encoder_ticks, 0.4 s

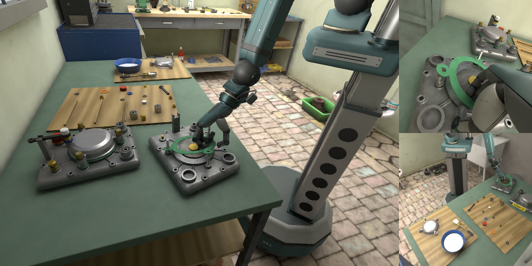R joints -66 60 102 -17 42, 269 545 842, -32 25 -91, 83 54 -14, 12, tips 17 28 107, 17 67 107, 7 44 74. Torso joints 747. Base. Camera 77 991 1251, 38 -71 -59, -86 -51 6
1301,2732,3204,1852,2521,12,17,28,107,17,67,107,7,44,74,747,0,0,2048

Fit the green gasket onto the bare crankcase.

1301,2682,3232,1875,2522,13,17,28,107,18,67,108,7,44,74,747,0,0,2048
